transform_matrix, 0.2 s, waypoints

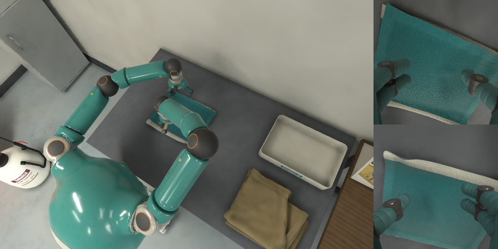R 444 -47 115, 1 -3 -100, -33 94 -3, 65, tips 0 -42 145, 12 40 146, -12 40 146. L 610 17 114, 0 -2 -100, 34 -94 2, 64, tips 0 41 145, 12 -40 146, -12 -40 146. Base. Camera 164 -422 1170, 28 28 -92, 53 -84 -10
right matrix: -0.944 -0.331 0.010 0.444 -0.331 0.943 -0.028 -0.047 0.000 -0.030 -1.000 0.115; gripper: 0.065; thumb: 0.000 -0.042 0.145; index: 0.012 0.040 0.146; middle: -0.012 0.040 0.146
left matrix: 0.941 0.340 -0.002 0.610 0.340 -0.940 -0.023 0.017 -0.010 0.021 -1.000 0.114; gripper: 0.064; thumb: 0.000 0.041 0.145; index: 0.012 -0.040 0.146; middle: -0.012 -0.040 0.146
base: 0.000 0.000 0.000

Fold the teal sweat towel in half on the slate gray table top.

right matrix: -0.969 -0.248 0.005 0.449 -0.248 0.969 -0.020 -0.037 0.001 -0.021 -1.000 0.108; index: 0.012 0.041 0.146; middle: -0.012 0.041 0.146
left matrix: 0.968 0.253 -0.001 0.615 0.252 -0.967 -0.016 0.008 -0.005 0.015 -1.000 0.107; gripper: 0.065; thumb: 0.000 0.042 0.145; index: 0.012 -0.041 0.146; middle: -0.012 -0.041 0.146
